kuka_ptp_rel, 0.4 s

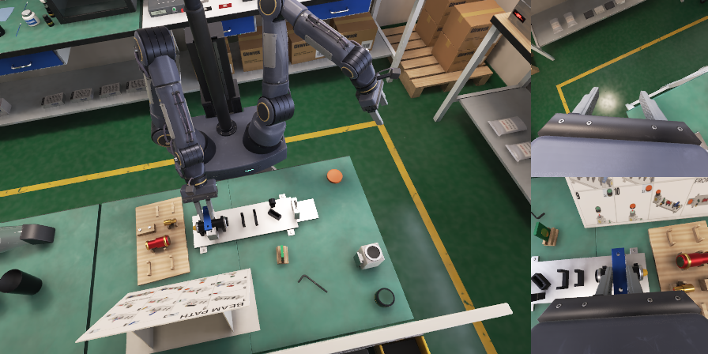R joints -89 34 -70 137 -4 5 28, 392 -107 117, 58 0 -82, 0 -100 0, 23. L joints 24 -28 -17 117 -45 50 31, 203 540 255, 21 50 -84, 86 -50 -8, 74. Torso joints 498. Base. Camera 820 74 1049, -50 4 -87, 18 98 -6

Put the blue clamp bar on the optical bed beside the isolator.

R: PTP_REL {A1 6.12, A2 2.79, A3 5.71, A4 1.40, A5 0.89, A6 -5.78, A7 0.44}
R: GRIP(0.2)
